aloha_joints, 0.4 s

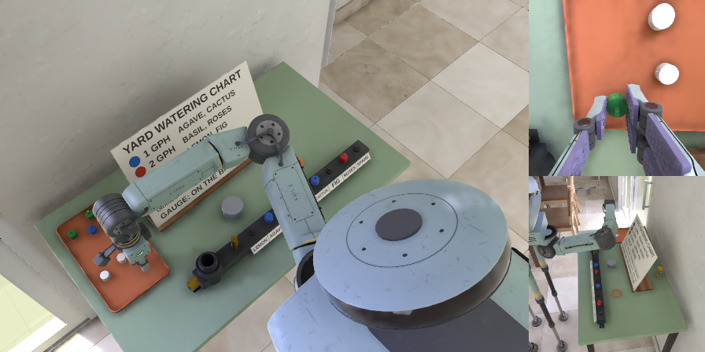R joints 26 108 -85 111 -71 88 -5, 608 238 47, 0 0 -100, 100 0 0, 20. Torso joints 608. Base. Camera 71 308 1160, 40 -35 -85, -66 -75 0
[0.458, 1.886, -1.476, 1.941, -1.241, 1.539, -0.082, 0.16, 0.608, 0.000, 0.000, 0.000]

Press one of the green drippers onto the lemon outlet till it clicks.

[0.709, 1.901, -1.351, 2.115, -1.173, 1.579, -0.130, 0.00, 0.608, 0.000, 0.000, 0.000]
